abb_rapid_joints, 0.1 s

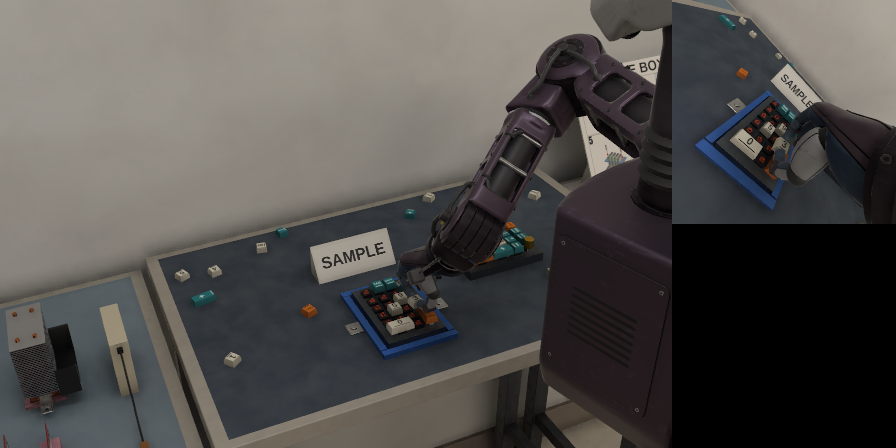R joints 98 24 -126 128 39 -81 128, 432 -53 43, 4 0 -100, 99 -16 4, 6, tips 15 25 90, 15 51 92, 6 37 56, -8 34 51, -18 34 46. Torso joints 640. Base. Camera -265 585 758, 69 -50 -52, -60 -80 -4
MoveAbsJ [98.4,24.4,-126.5,128.3,39.0,-80.6,127.7], vmax, fine, tool0;
g_MoveTo 6.2;
Set_thumb [14.9,25.2,90.3];
Set_index [15.0,50.7,91.6];
Set_middle [5.5,37.3,56.3];
Set_ring [-8.2,33.9,51.0];
Set_little [-18.1,33.9,46.1];
Set_torso [639.5];
Set_base [0.0,0.0,0.0];

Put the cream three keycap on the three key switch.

MoveAbsJ [100.7,19.1,-129.8,125.6,43.4,-80.2,135.1], vmax, fine, tool0;
g_MoveTo 0.0;
Set_thumb [15.2,27.9,89.3];
Set_index [16.0,48.1,90.4];
Set_ring [-8.2,34.0,51.2];
Set_little [-17.9,34.0,46.1];
Set_base [0.1,0.1,0.0];
